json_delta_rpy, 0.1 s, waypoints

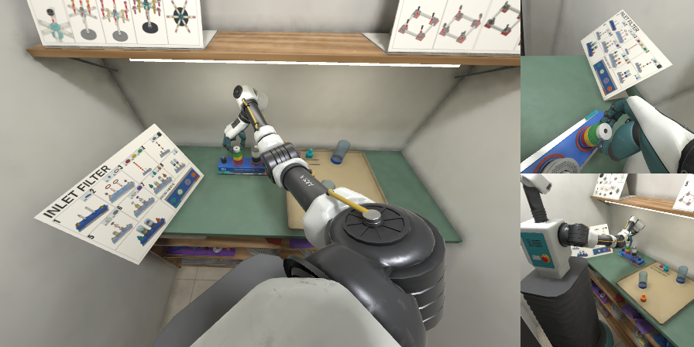R 584 -330 132, 0 0 -100, 27 96 0, 27, tips 15 26 124, 24 67 125, 7 68 125, -10 41 66, -21 39 60. Base. Head -38 50. Camera 60 -52 669, 49 -39 -78, -62 -79 1

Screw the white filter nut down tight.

{"arm": {"position": {"x": -0.3, "y": -0.6, "z": -0.8}, "rotation": {"roll": -0.2, "pitch": -0.1, "yaw": -0.4}, "grip": 0.22, "thumb": {"thumb_x": 0.0, "thumb_y": -0.8, "thumb_z": 0.0}, "index": {"index_x": 0.0, "index_y": -5.3, "index_z": 0.1}, "middle": {"middle_x": 0.0, "middle_y": -4.4, "middle_z": 0.0}, "ring": {"ring_x": -0.1, "ring_y": 0.2, "ring_z": -1.1}, "little": {"little_x": -0.2, "little_y": 0.4, "little_z": -0.4}}, "base": {"forward": -0.1, "left": -0.3, "turn_left": 0.0}, "head": {"pan": 0.2, "tilt": 0.0}}
